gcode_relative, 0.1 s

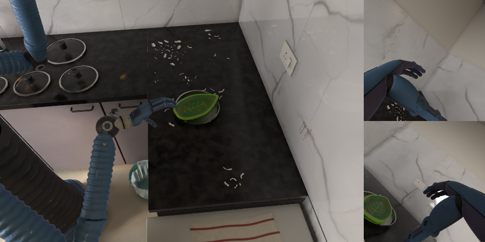R 638 -503 1079, 69 -33 -64, 58 -28 77, 116, tips 15 -27 139, 23 111 142, 6 111 142, -10 112 138. L 727 -68 1508, 61 -77 -15, -79 -60 -14, 116, tips 15 27 139, 23 -111 142, 6 -111 142, -11 -112 137. Camera 195 -1000 1895, 45 40 -80, 64 -77 -2

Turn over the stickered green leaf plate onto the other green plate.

M2
